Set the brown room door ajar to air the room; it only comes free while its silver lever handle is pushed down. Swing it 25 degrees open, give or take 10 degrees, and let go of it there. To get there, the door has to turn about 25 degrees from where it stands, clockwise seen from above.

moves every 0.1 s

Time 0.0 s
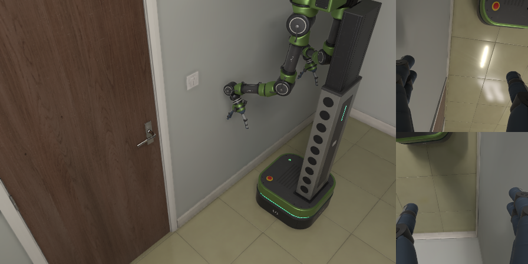C541 R694864813500600500428500569126t500425646i512574647m488574647e694778745 L553864691500600500572500431126t500575645i512426647m488426647e612778666

R501500499 L500500499t500499500i500501500m500501500
L499501494501498500500t500491500i500509500m500509500
L496503485502494499500t500488500i500512500m500512500
L491505471505489499500t500489500i500511500m500511500
R500499499 L485507458508483500500t500489500i500511500m500511500
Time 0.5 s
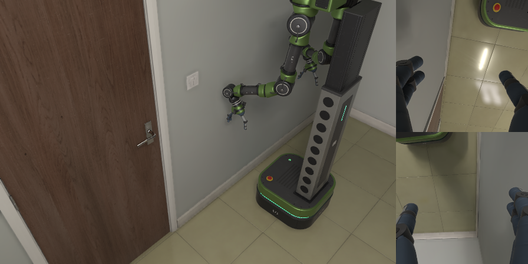C541 R694864813500600500428500569126t500425646i512574647m488574647e694778745 L551865686501600503577501436107t500563646i512438647m488438647e612778665

L474507446513478502500t500489500i500511500m500511500
L462505436519474505500t500489500i500511500m500511500
L449501433523473511500t500489500i500511500m500511500
L440495434525475516500t500489500i500511500m500511500
L434487438524480521500t500489500i500511500m500511500
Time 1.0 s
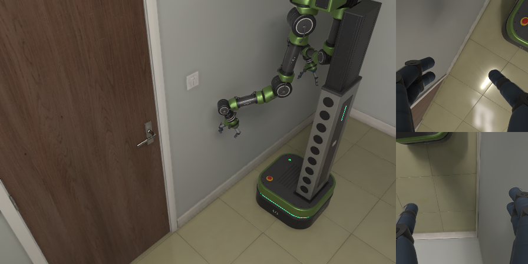C541 R694864813500600500428500569126t500425646i512574647m488574647e694778745 L534866663485595529592524468074t500546646i512455647m488455647e607777662

L430481441521484525500t500497500i500503500m500503500
L430475444518487527500t500487498i500510499m500510499
L431470446516490529500t500497500i500502500m500502500
L433466447513492530500t500487498i500511499m500511499
R501500500 L434462448511493531500t500503500i500499500m500499500
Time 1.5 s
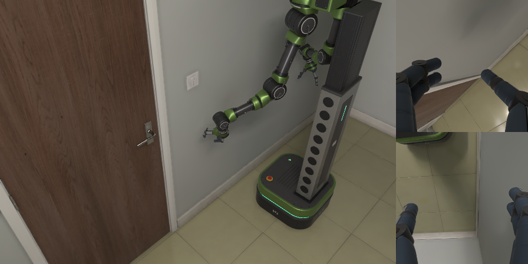C541 R694864813500600500428500569126t500425646i512574647m488574647e694778745 L505856642448573545579561492053t500534645i512465646m488465646e596775653

L437458449509494532500
L439455449506494533500t500506501
L442453449504494533500
L444450448502494532500
L446448447501493532500
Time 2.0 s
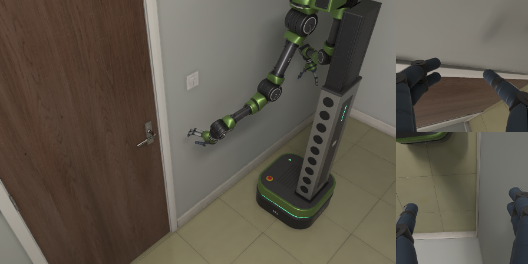C541 R694864813500600500428500569126t500425646i512574647m488574647e694778745 L483840625422543545549587502061t500540646i512462646m488462646e587770643

L449446447499492531500
L454448448498492529500
L460451451497491526500
L468456457496492522500
L474462463496492518500
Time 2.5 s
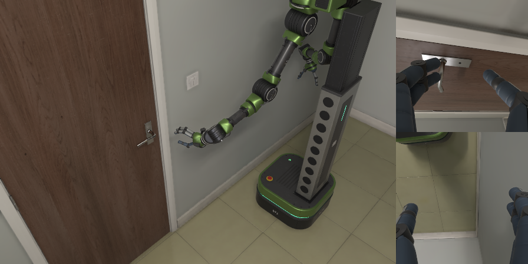C541 R694864813500600500428500569126t500425646i512574647m488574647e694778745 L463818603407509535510599502061t500540646i512461646m488461646e578764633

L481469470496494513500
L486475477497495510500
L491482484498496507500
hold
hold
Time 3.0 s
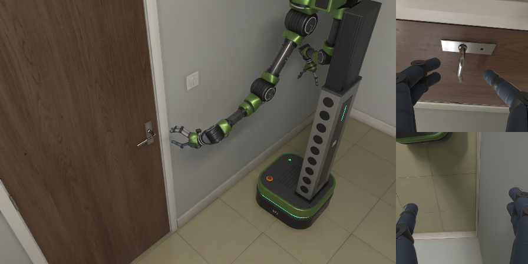C541 R694864813500600500428500569126t500425646i512574647m488574647e694778745 L458810595404499529499600499061t500540646i512461646m488461646e575761629

hold
L502498500500500500500
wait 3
R501501500
R501502500
R501504500e500505500 Le501506501
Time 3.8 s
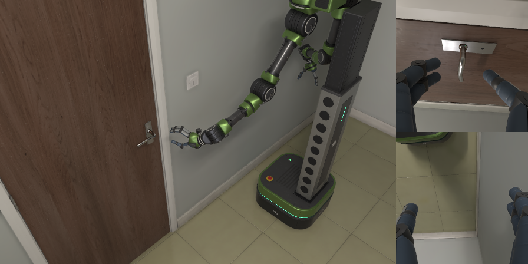C541 R694864813500600500428500569126t500425646i512574647m488574647e694778746 L458810595404499529499600499061t500540646i512461646m488461646e575761629

R501506500e500507500 L501498500
R501508500e500509499 Le503512503
R502509500e500510499 Le504513503
R502511500e500511500 Le504515503
R502512500e500513500 Le504516503
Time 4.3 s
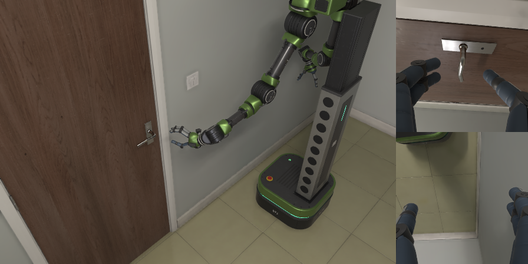C541 R694868813500600500428500569126t500425646i512574647m488574647e694781745 L458810595404499529499600499061t500540646i512461646m488461646e576765630

R501514500e500514500 Le504518503
R501515500e500516500 Le504519503
R501517500e500517500 Le504521503
R501518500e500519500 Le504522503
R501520500e500520500 Le504524503
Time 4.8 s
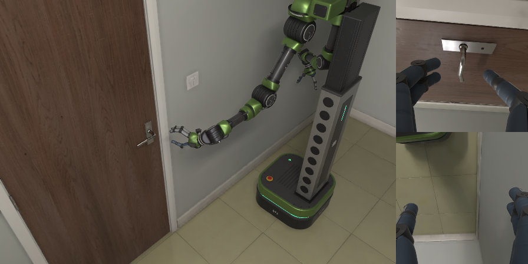C541 R694874813500600500428500569126t500425646i512574647m488574647e694787745 L458810595404499529499600499061t500540646i512461646m488461646e578772631

R501521500e500522500 Le504525503
R501523500e500523500 Le504526503
R501524500e500524500 Le503526502
R501525500e500525500 Le502527502
R501526500e500526500 Le502528501
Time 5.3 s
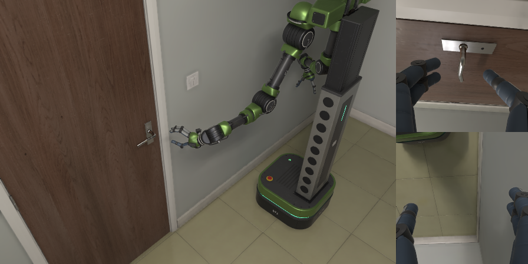C541 R694884813500600500428500569126t500425646i512574647m488574647e694796745 L458810595404499529499600499061t500540646i512461646m488461646e579783632

R501527501e500527500 Le502528501
R501528500e500528500 Le501529501
R501529500e500529500 Le500529500
R501529500e500529500 Le500529500
R501530500e500529500 Le499528499
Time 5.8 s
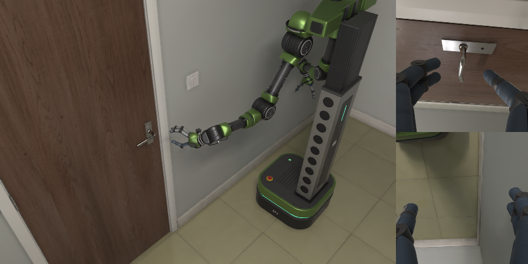C541 R694894813500600500428500569126t500425646i512574647m488574647e694807746 L458810595404499529499600499061t500540646i512461646m488461646e580794632

R501531500e500529501 Le499528499
R501532500e500529501 Le498527498
R501532500e500529501 Le497527498
R501532500e500529501 Le497526498
R501531500e500529501 Le496526497
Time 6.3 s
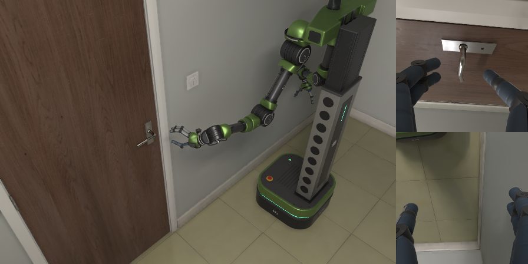C541 R694907813500600500428500569126t500425646i512574647m488574647e694819746 L458810595404499529499600499061t500540646i512461646m488461646e579805632

R501530500e500529500 Le496526497
R501529500e500529500 Le495525496
R501529500e500529500 Le495525496
R501529500e500529500 Le495524496
R501529500e500529500 Le495524496
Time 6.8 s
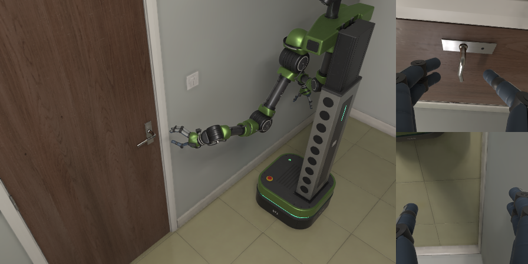C541 R694919813500600500428500569126t500425646i512574647m488574647e694830746 L458810595404499529499600499061t500540646i512461646m488461646e577815631

R501529500e500529500 Le494524495
R501529500e500529500 Le494523495
R501529500e500529500 Le493523495
R501528500e500529500 Le493522494
R501528500e500529500 Le493522494
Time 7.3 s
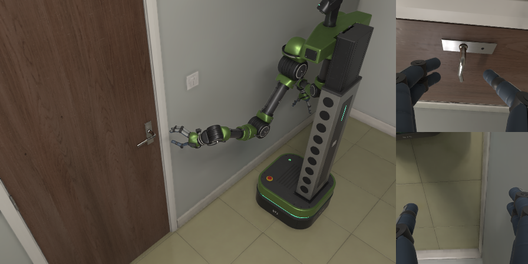C541 R694930813500600500428500569126t500425646i512574647m488574647e694841746 L458810595404499529499600499061t500540646i512461646m488461646e575824629

R501528500e500529500 Le492522494
R501529500e500529500 Le492521494
R501529500e500529500 Le492521494
R501529500e500529500 Le492520493
R501528501e500529500 Le491520493
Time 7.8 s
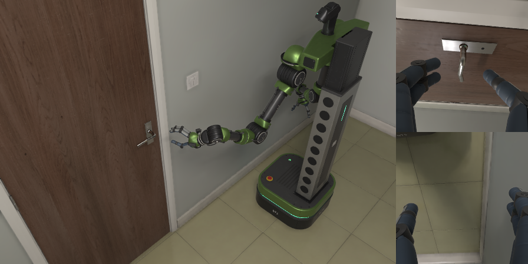C541 R694940813500600500428500569126t500425646i512574647m488574647e694852746 L458809595404499529499600499061t500540646i512461646m488461646e572832626

R501527500e500529499 Le491520493
R501526500e500529499 Le491519493
R501525500e500529498 Le491518493
R501524500e500528498 Le491518493
R501522500e500526499 Le492516493
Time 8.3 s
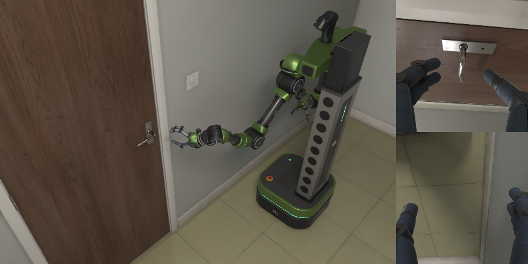C541 R694951813500600500428500569126t500425646i512574647m488574647e694864746 L458810595404499529499600499061t500540646i512461646m488461646e568840624

R501521500e500523499 Le493514494
R500519500e500520499 Le493512495
R500518500e500518500 Le494511495
R500517500e500517500 Le495510496
R501516500e500515500 Le495509496
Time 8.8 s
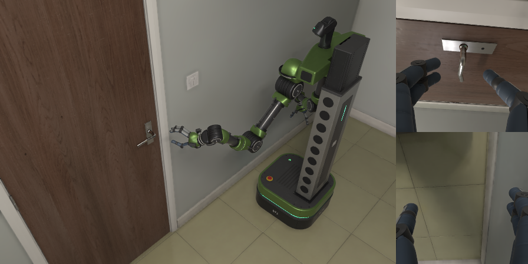C541 R694958813500600500428500569126t500425646i512574647m488574647e694872745 L458809595404499529499600499061t500540646i512461646m488461646e566845621

R501514500e500513500 Le496508497
R501512500e500512500 L501500500e496507497
R501510500e500510500 Le497506497
R501509500e500509500
R501507500e500507500
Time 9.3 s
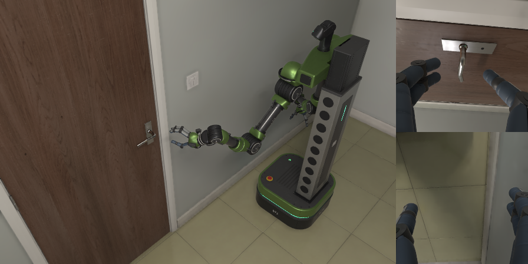C541 R694963813500600500428500569126t500425646i512574647m488574647e694877745 L458810595404499529499600499061t500540646i512461646m488461646e564847620

R500506500e500505500
R500504500
hold
hold
hold
L496499496500498500500t500494500i500506500m500506500
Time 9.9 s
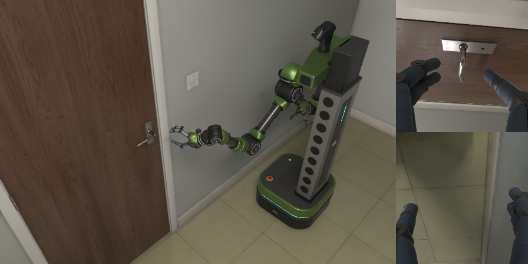C541 R694964813500600500428500569126t500425646i512574647m488574647e694878745 L458810595404499529499600499061t500540646i512461646m488461646e564848620

L489499491500495500500t500488500i500512500m500512500
L478499485500490500500t500488500i500512500m500512500
L469499481500487500500i500507500m500507500
L461499481500484501500t500492498i500506499m500506499
L458499483500483501500t500496500i500503500m500503500
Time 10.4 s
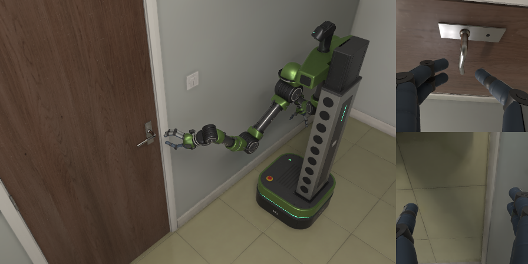C541 R694964813500600500428500569126t500425646i512574647m488574647e694878746 L449810589401499517499600499037t500527645i512473646m488473646e560844620

L456499487500482501500t500493498i500505499m500505499
L455498491500483501500t500485495i500512497m500512497
L457498495500487500500t500498500i500501500m500501500
L460498497500492500500t500505502
L466498499
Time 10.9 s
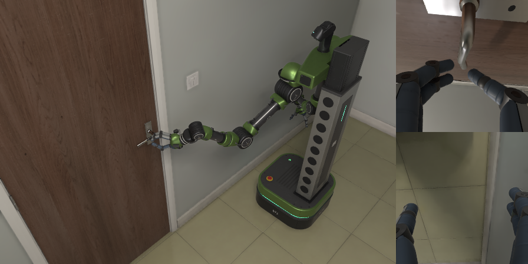C541 R694964813500600500428500569126t500425646i512574647m488574647e694878746 L431810585400499498499600499023t500519644i512479646m488479646e551837623

L472499501t500501501i500502501m500502501
L479499502t500495499i500503500m500503500
L485499502t500497500i500502500m500502500
L491499502t500495499i500504499m500504499
Lt500488496i500510497m500510497
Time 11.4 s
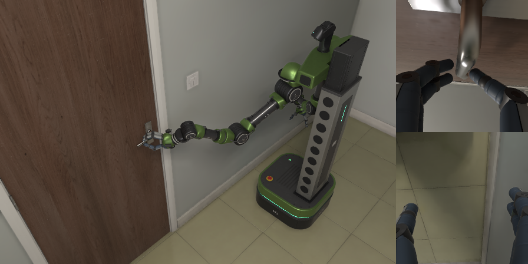C541 R694964813500600500428500569126t500425646i512574647m488574647e694878745 L422810585400499496499600499022t500519645i512480646m488480646e546831624

Lt500499500i500501500m500501500
Lt500504501i500498501m500498501
Lt500508503
Lt500505502
Lt500502501
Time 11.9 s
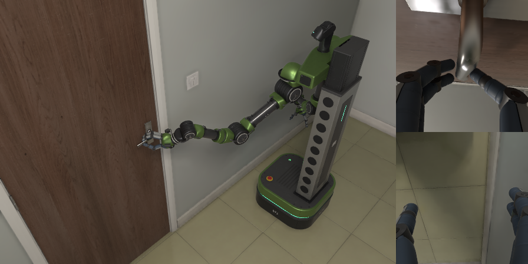C541 R694964813500600500428500569126t500425646i512574647m488574647e694878745 L422810585400499496499600499023t500521646i512481646m488481646e546831624

hold
L502498499
hold
hold
L502503500
L502509500501500499500
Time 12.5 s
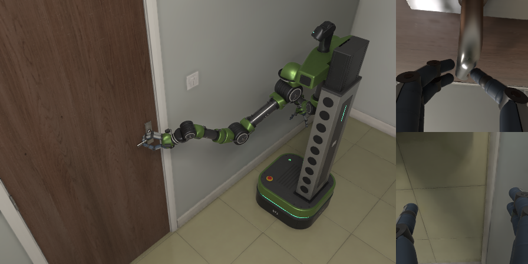C541 R694964813500600500428500569126t500425646i512574647m488574647e694878745 L422810585400499496499600499023t500521646i512481646m488481646e546831624

L503514501504500496500
L503516502508500492500
L505518503512500488500
L506519505514500485500
L508520507516500483500m500502500
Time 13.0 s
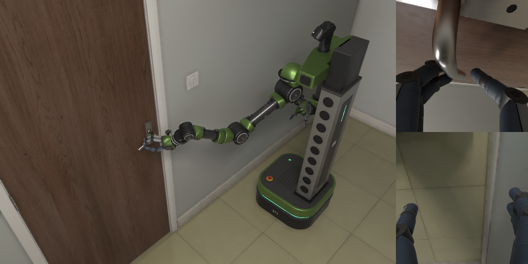C541 R694964813500600500428500569126t500425646i512574647m488574647e694878745 L423817586401512497512599512026t500521646i512478647m488479647e546830623

L509518508517500482500i500503500
L510516509516500483500i500504499m500503499
L510513508513500486500i500505499m500504499
L510509505510501489500i500506499m500505499
L510505501506501493500i500507498
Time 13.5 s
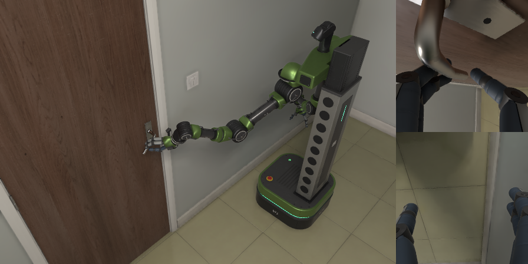C541 R694964813500600500428500569126t500425646i512574647m488574647e694878746 L426823589405530500529591529026t500521646i512477648m488478647e543824621

L512502494503501496500i500508498m500505499
L516502487501501497500t500495500i500507498m500505499
L520501479500502498500t500494499i500505498m500504498
L524501473499502499500t500494499m500505498
L525499466497502501500t500494500i500506498m500505498
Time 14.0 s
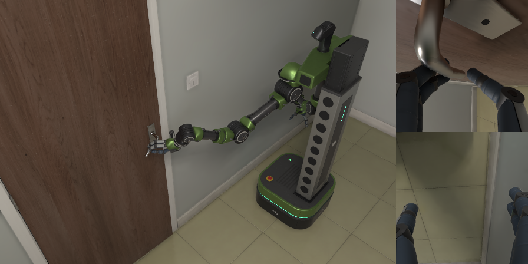C541 R694964813500600500428500569126t500425646i512574647m488574647e694878746 L431824583406535503534589530024t500515645i512473648m488475648e545823618

L526497460495503503500i500505498m500504498
L526494455492503505500t500501500
L526492450491503508500t500495497i500509497m500509497
R501500500 L525490446489503510500t500487493i500516495m500516495
L524489444489503512500t500478488i500523492m500522492
